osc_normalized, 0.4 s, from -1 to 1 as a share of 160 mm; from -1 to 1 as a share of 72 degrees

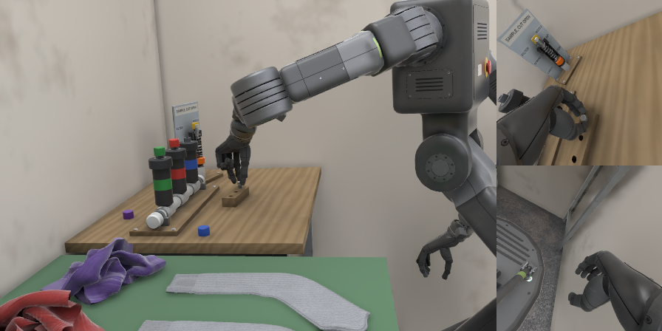R 59 -280 477, 0 0 -100, 100 0 0, 40, tips 15 20 124, 21 74 126, 4 75 125, -12 75 122, -28 77 109. L 479 146 850, 0 0 -100, -86 50 0, 15, tips 15 -32 125, 23 -61 126, 6 -62 125, -10 -41 66, -21 -39 60. Base. Camera -281 1353 1180, 51 -84 -20, -86 -51 -6

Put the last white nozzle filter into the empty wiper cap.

[0.000, 0.000, 0.000, 0.000, 0.000, 0.000, 0.17, 0.000, 0.000, 0.000, 0.000, 0.000, 0.000, 0.000, 0.000, 0.000, 0.000, 0.000, 0.000, 0.000, 0.000, 0.000, 0.001, 0.003, -0.019, 0.000, -0.001, 0.008, 1.00, 0.001, -0.014, -0.005, 0.001, 0.025, -0.004, 0.000, 0.012, 0.001, 0.000, 0.000, 0.000, 0.000, 0.000, 0.000, 0.000, 0.000, 0.000]
